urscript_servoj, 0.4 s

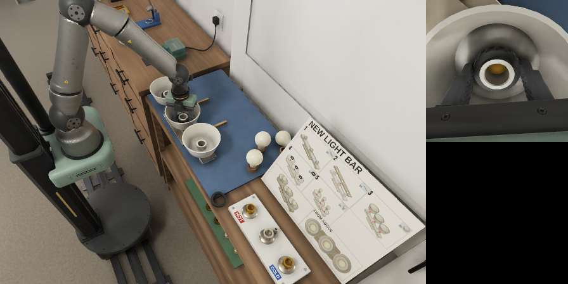R joints -13 20 -29 123 15 41 107, 441 -92 57, 0 0 -100, 73 -69 0, 54. Torso joints 474. Base. Camera 147 -888 953, 30 55 -78, 88 -47 1
servoj([-0.2194, 0.3491, -0.5113, 2.1397, 0.2588, 0.7070, 1.8633])
rq_move(131)
set_torso([0.474])
set_base([0.000, 0.000, 0.0000])

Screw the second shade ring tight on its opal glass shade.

servoj([-0.2541, 0.3597, -0.5534, 2.1357, 0.2842, 0.7214, 2.0327])
rq_move(108)
